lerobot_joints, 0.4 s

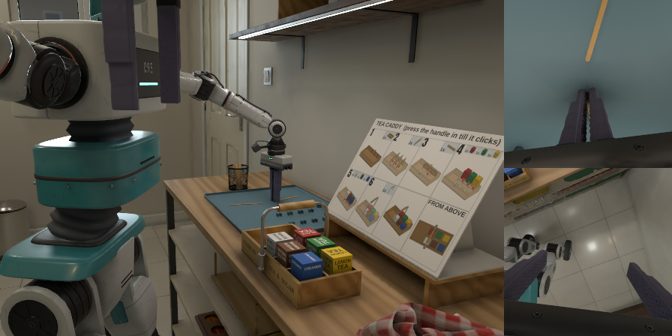R joints 164 75 -124 117 124 -115 45, 288 -359 417, 0 0 -100, 0 -100 0, 128. L joints 76 79 -106 73 97 -61 -145, 383 593 17, 0 0 -100, -67 74 0, 6. Torso joints 400. Base. Camera 454 -798 432, -11 97 -21, 99 11 1
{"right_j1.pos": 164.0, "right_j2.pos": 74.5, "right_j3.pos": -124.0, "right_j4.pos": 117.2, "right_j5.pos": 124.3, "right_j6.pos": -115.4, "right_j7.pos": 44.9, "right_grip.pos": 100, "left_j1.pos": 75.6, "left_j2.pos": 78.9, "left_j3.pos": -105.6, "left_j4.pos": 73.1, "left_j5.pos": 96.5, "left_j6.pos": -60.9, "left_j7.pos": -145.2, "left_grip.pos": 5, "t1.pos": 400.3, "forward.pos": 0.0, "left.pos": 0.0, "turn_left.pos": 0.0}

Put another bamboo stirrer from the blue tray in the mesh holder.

{"right_j1.pos": 163.9, "right_j2.pos": 74.4, "right_j3.pos": -124.0, "right_j4.pos": 117.2, "right_j5.pos": 124.3, "right_j6.pos": -115.3, "right_j7.pos": 44.9, "right_grip.pos": 100, "left_j1.pos": 80.3, "left_j2.pos": 82.4, "left_j3.pos": -101.5, "left_j4.pos": 76.4, "left_j5.pos": 94.9, "left_j6.pos": -69.8, "left_j7.pos": -142.1, "left_grip.pos": 0, "t1.pos": 400.3, "forward.pos": 0.0, "left.pos": 0.1, "turn_left.pos": 0.0}
